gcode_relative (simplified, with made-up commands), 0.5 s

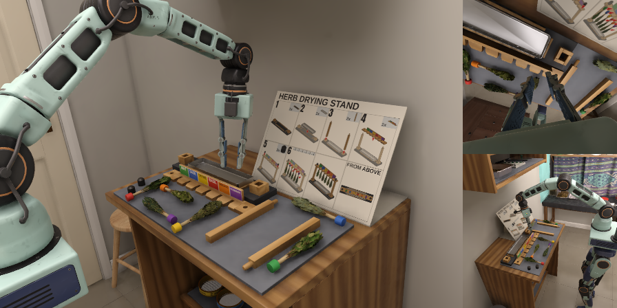R 594 93 135, -19 -1 -98, 59 -80 -11, 32. Base. Camera -26 -653 529, 60 72 -36, 74 -67 -10

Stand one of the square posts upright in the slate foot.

G91 G1 X-41.4 Y-88.7 Z-35.8 A-9.0 B4.3 C-29.7 S31.6
